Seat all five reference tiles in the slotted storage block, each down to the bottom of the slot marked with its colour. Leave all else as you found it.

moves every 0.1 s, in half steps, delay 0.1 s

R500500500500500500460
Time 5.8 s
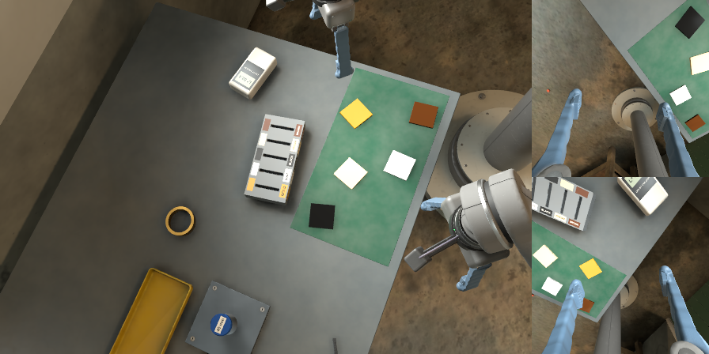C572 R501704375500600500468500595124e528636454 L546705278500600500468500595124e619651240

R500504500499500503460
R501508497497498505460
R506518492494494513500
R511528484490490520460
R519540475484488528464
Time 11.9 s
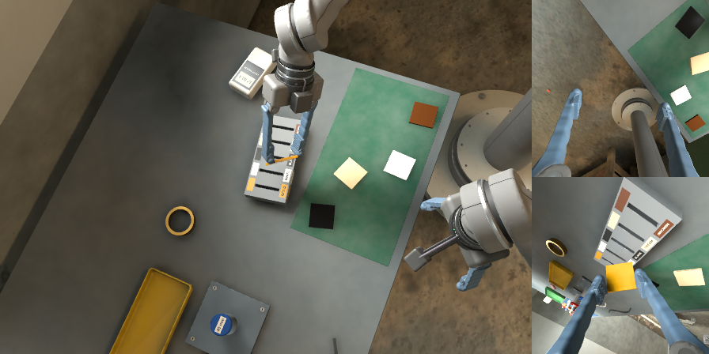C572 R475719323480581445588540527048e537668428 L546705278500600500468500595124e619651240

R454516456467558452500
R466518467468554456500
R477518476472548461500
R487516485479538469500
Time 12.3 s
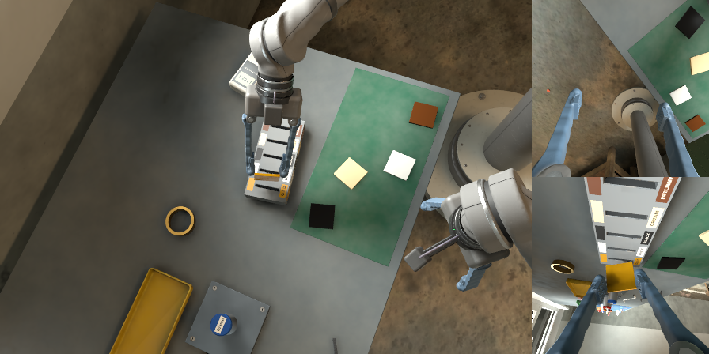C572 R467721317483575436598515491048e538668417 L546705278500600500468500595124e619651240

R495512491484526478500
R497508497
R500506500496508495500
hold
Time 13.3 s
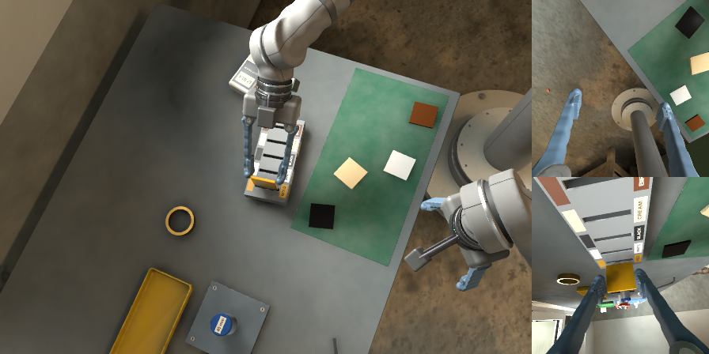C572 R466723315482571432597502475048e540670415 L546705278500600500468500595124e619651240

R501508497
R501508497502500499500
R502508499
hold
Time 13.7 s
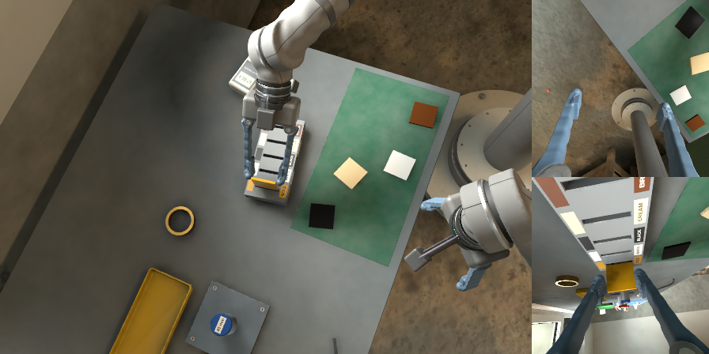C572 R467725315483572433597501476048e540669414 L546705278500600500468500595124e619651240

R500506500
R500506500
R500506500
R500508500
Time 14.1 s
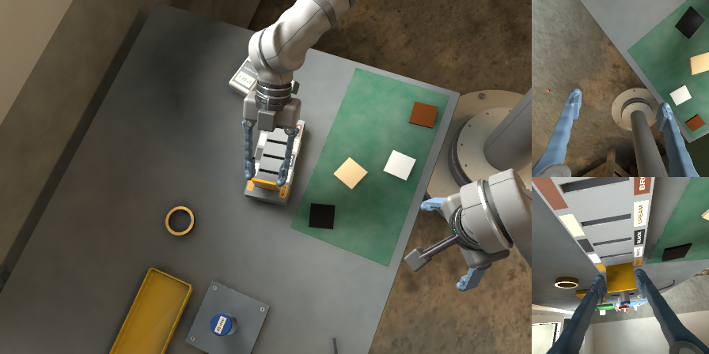C572 R467726315483572433597501476048e540669413 L546705278500600500468500595124e619651240

R500510500
R500514500
R500514500
R500516500
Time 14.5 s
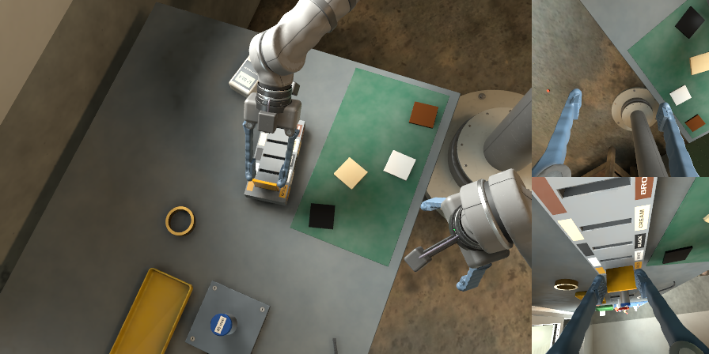C572 R467727315483572433597501476048e540670413 L546705278500600500468500595124e619651240

R500516500
R500512500500500500514
hold
hold
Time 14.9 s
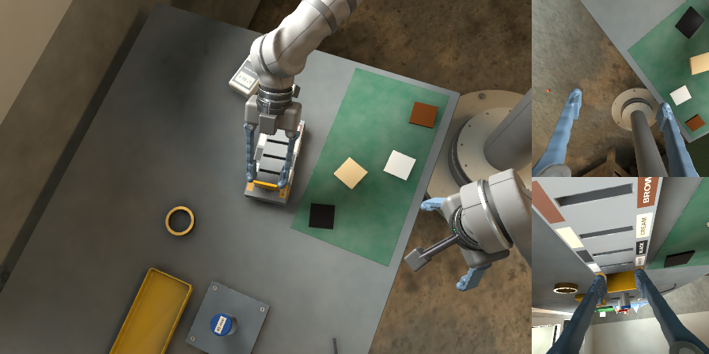C572 R467730315483572433597501476048e541670412 L546705278500600500468500595124e619651240

hold
hold
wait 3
R498496501502494506500
R500488500504486513500
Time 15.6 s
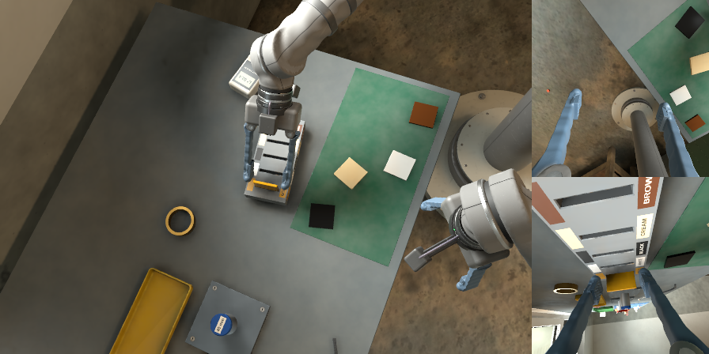C572 R467730315483572433597501476062e541670412 L546705278500600500468500595124e619651240

R505478503511472526500
R512468504515458539500e487494532
R530458509519444551500
R551454513522434560500
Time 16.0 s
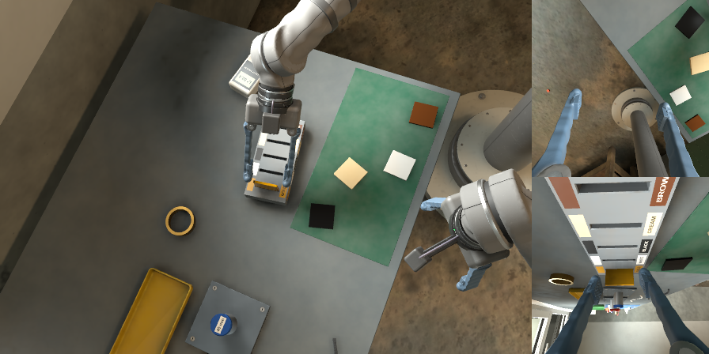C572 R467727315483573434598513489062e540670414 L546705278500600500468500595124e619651240

R575454517525428563500
R593458520526426567500
R606464522526424567500
R615474523526424567500
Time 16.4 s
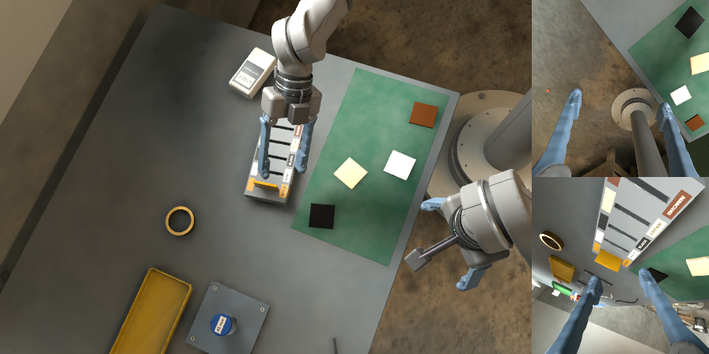C572 R477719317480576438584545529062e539671426 L546705278500600500468500595124e619651240

R617484522526424567500
R618494520526424567500
R620508519526424567500
R620518519526424567500
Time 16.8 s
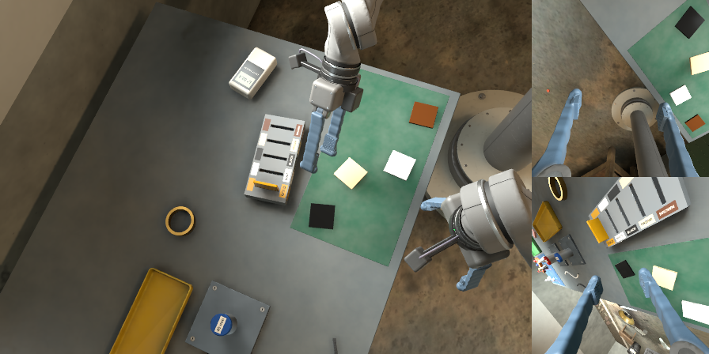C572 R496716321476577440542563565062e540673438 L546705278500600500468500595124e619651240

R622530519526426567500e512510542
R620538519526426567500
R617544516526426567500
R609546517526426567500
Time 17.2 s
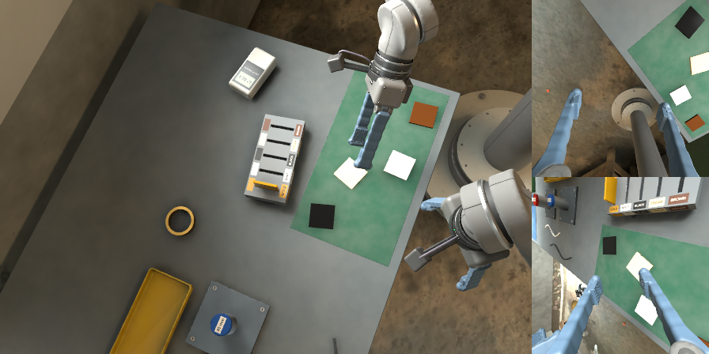C572 R515720324472576441486558581062e542675445 L546705278500600500468500595124e619651240

R592548512526426567500
R575548509526426565500
R550546505525432561500e492490503
R532540500522438554500
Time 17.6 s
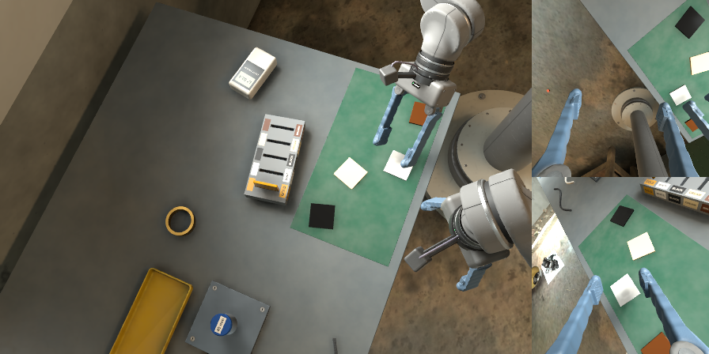C572 R531727326468573440436530571062e544677448 L546705278500600500468500595124e619651240

R516532499516452543500
R508524499512468530500
R504514499508482516500
hold
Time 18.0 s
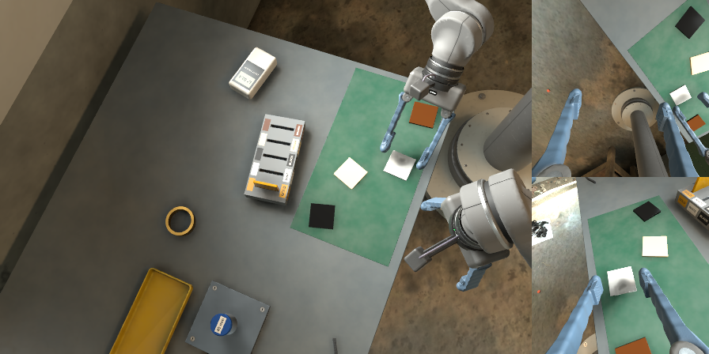C572 R535733326467571438413503550062e542675448 L546705278500600500468500595124e619651240

hold
R500500500
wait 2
R501508502
R503516501
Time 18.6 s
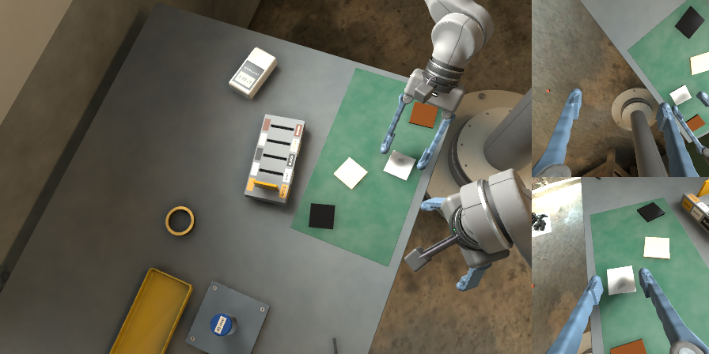C572 R535734326467571438411500547062e542675448 L546705278500600500468500595124e619651240

R503522501
R503522501
R501520502
R500514500500500500481
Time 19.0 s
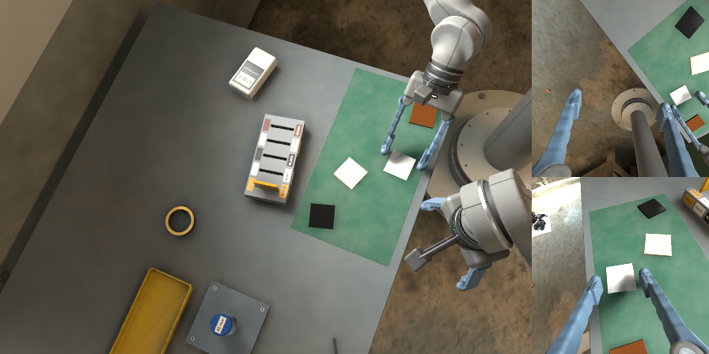C572 R536737326467571438411500547062e543676448 L546705278500600500468500595124e619651240

R500510500
hold
hold
hold
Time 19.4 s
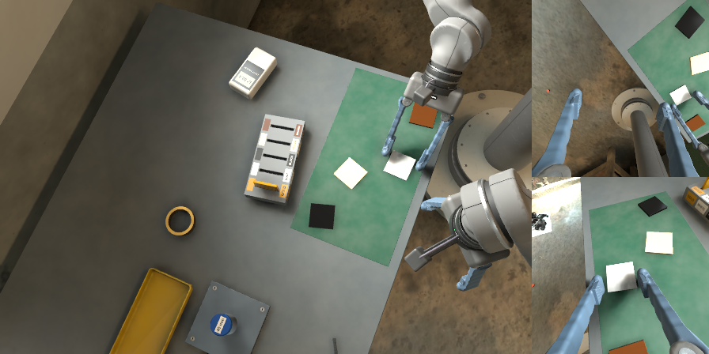C572 R536738326467571437411500546048e543676448 L546705278500600500468500595124e619651240

R500510500500502500500
R500510500500502500493
hold
R500510500502500499504
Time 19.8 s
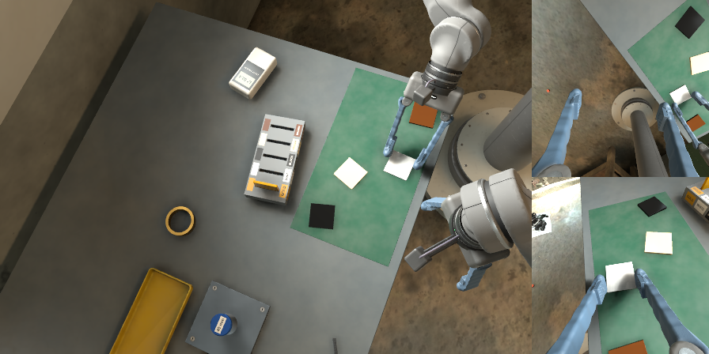C572 R536738326467570437411500546048e544677448 L546705278500600500468500595124e619651240

hold
hold
R500510500500500500500
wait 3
R500502500
R500492500
R498476501499506496500
R496458499497512491500e489486499
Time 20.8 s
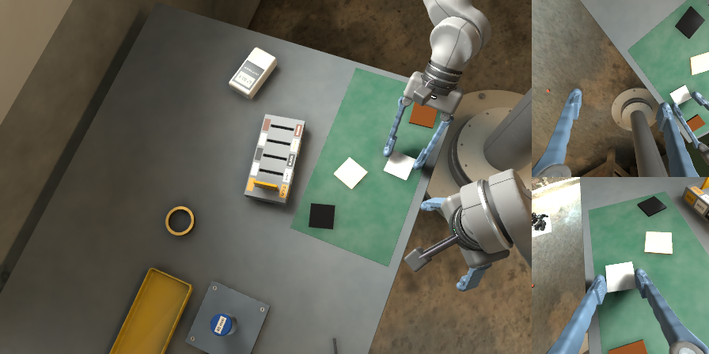C572 R536737326467571437411500547048e544677448 L546705278500600500468500595124e619651240

R485448501492524477500
R477448499489534466500
R462452500484546457500
R451456499481554449500
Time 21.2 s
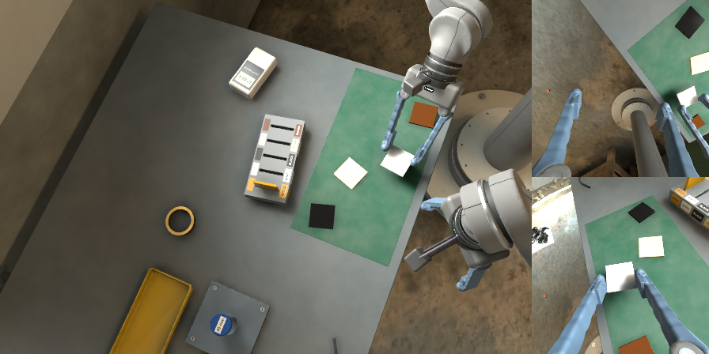C572 R533729326468572439420514558048e542675449 L546705278500600500468500595124e619651240

R437462500480560446500
R426466499477560444500e493492498
R417468498477562444500
R411472498477562444500
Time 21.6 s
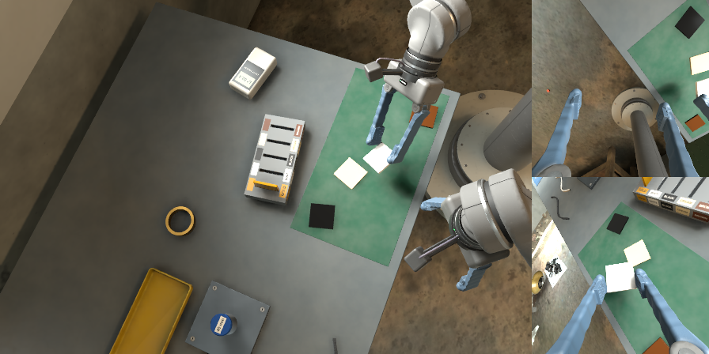C572 R523723326470574440451542577048e542674449 L546705278500600500468500595124e619651240

R410476496477562442500
R410482496477562442500
R413486497477560442500
R413488497477560444500
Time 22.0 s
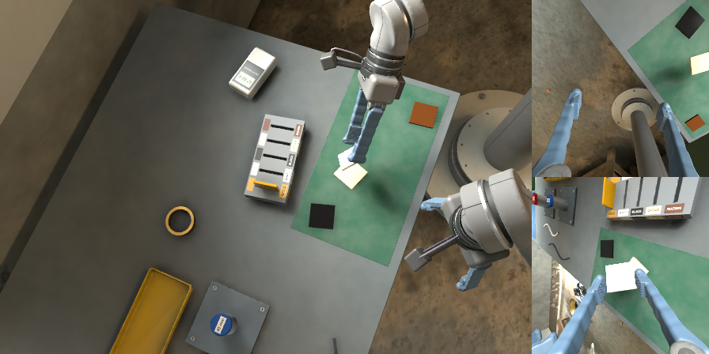C572 R508720326474576441496561579047e541673447 L546705278500600500468500595124e619651240

R415492497479562444500
R415494497479562444500
R417498496479562444500
R417500496477562444500
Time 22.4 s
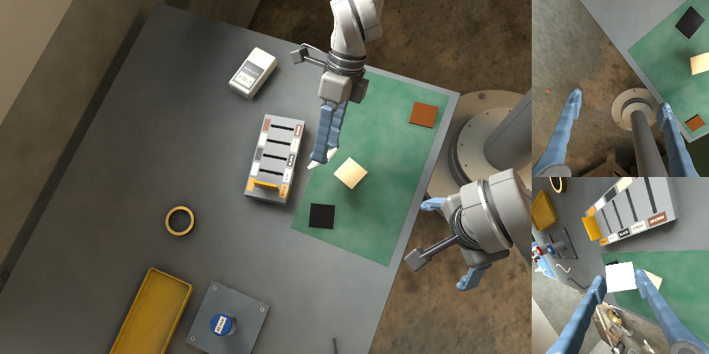C572 R494718325478577440542563565047e540673443 L546705278500600500468500595124e619651240

R418502493477562444500
R418504493477562444500
R420506495477562444500
R427510495477562444500
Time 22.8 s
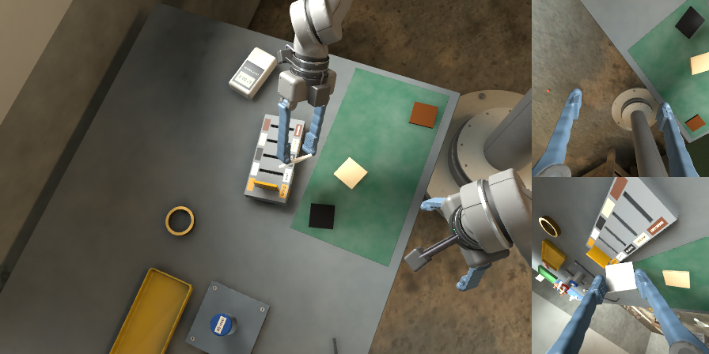C572 R481719324481575437579550536047e539672436 L546705278500600500468500595124e619651240

R437514495479562444500
R448516496479562444500
R463516495481558447500
R473516496483552455500e500498481
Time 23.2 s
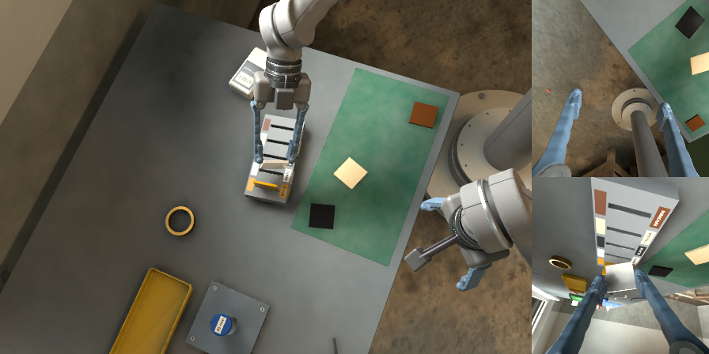C572 R471721324483573434597522500047e538671428 L546705278500600500468500595124e619651240

R486514496487538466500
R493510498490526476500
R498506501494514487500
hold
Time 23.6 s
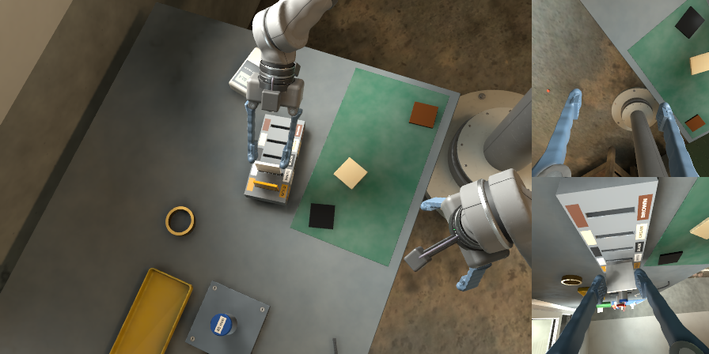C572 R468723323483572432598502478047e539671426 L546705278500600500468500595124e619651240

R500502500499502498500
R500500500
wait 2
R502502499
R502504499501500497500
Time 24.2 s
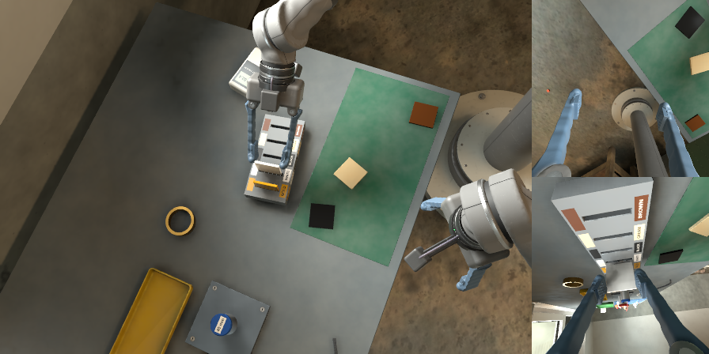C572 R468723323483571432597501476048e539671426 L546705278500600500468500595124e619651240

R504508499
R502508499
R502508499502500499500
R500508500
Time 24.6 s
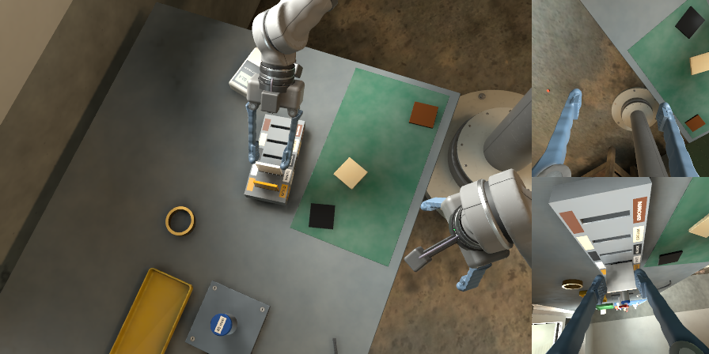C572 R469724323484572432597500476048e539671425 L546705278500600500468500595124e619651240

R500508500
R500506500
R501506502
R500506500
